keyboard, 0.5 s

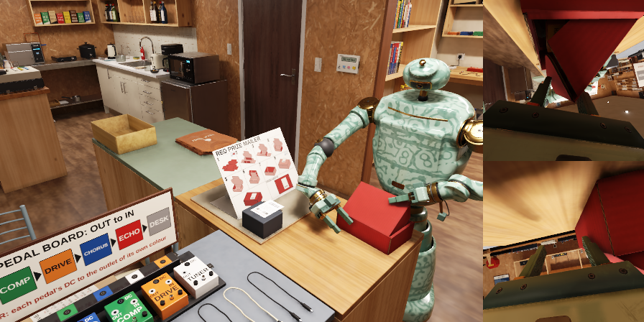R 365 753 1051, 58 48 -66, 75 0 66, 70. L 554 663 1075, -70 51 50, -70 -37 -61, 46. Base. Camera 814, -1 42 91, 100 2 0

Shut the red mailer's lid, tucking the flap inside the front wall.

L> d1 f2 x1
